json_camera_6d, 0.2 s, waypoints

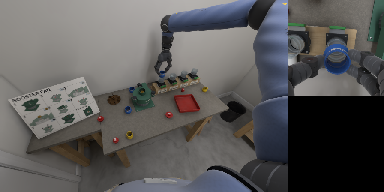R 158 -207 921, -1 69 73, -94 25 -25, 36, tips 0 -30 176, 15 29 178, -15 29 178. Base. Camera 1536, 0 -69 -73
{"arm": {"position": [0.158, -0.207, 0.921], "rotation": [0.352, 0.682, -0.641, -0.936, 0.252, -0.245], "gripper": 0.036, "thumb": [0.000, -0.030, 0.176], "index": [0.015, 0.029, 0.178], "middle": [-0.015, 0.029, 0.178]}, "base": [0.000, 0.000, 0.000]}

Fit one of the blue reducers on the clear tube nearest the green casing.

{"arm": {"position": [0.158, -0.206, 0.921], "rotation": [0.351, 0.685, -0.638, -0.936, 0.253, -0.244], "gripper": 0.021, "thumb": [0.000, -0.011, 0.170], "index": [0.015, 0.014, 0.174], "middle": [-0.015, 0.015, 0.174]}, "base": [0.000, 0.000, 0.000]}
